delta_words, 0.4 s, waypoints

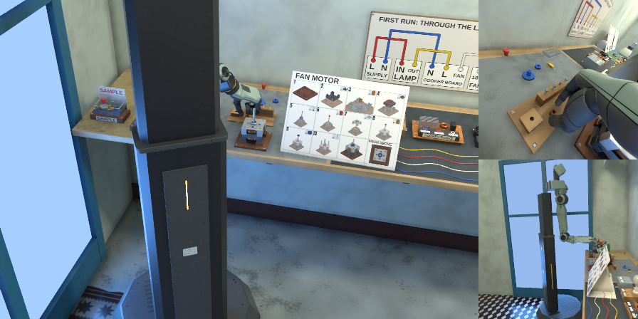R 44 1142 1929, -1 98 22, 98 -4 21, 13, tips 20 33 149, 21 78 150, 8 53 90, -13 48 80. Base. Camera 1183, 1 58 81, 100 -1 0

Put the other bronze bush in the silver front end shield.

R down 13 near 1 tipaway 0 close 1t500500500i500500500m500500500r500500500 B500500500
